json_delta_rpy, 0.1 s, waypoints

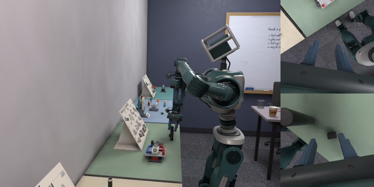R 332 -239 65, 16 24 -96, 80 -60 -1, 48. L 293 203 388, 0 0 -100, -70 -71 0, 36. Base. Camera 314 1651 703, 14 -97 -19, -99 -14 1

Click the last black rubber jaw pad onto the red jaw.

{"right": {"position": {"x": 6.5, "y": -3.5, "z": -19.3}, "rotation": {"roll": -0.1, "pitch": 0.1, "yaw": 0.3}}, "left": {"position": {"x": 0.6, "y": -0.5, "z": -0.4}, "rotation": {"roll": 0.0, "pitch": -0.1, "yaw": 0.0}}, "base": {"forward": 0.3, "left": -0.1, "turn_left": 0.0}}
